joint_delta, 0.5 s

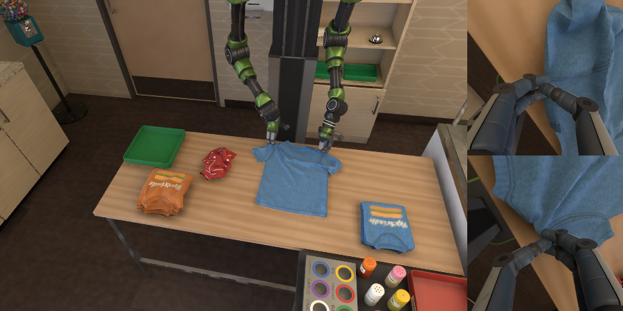R joints -40 -17 88 26 -89 49, 236 -48 34, 17 0 -99, 96 -24 17, 0, tips 0 0 140, 12 3 143, -12 1 143. L joints 10 -35 97 42 -34 108, 253 216 34, 6 7 -100, 86 -51 1, 0, tips 0 0 139, 12 -2 143, -12 -3 143. Torso joints 837. Base. Camera 1405 88 1190, -65 -20 -73, -23 97 -6

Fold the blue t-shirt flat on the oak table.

R485483510490530508500t500517489i500483491m500485492 L449497503396529622500t500485490i500514492m500515491 B500500500
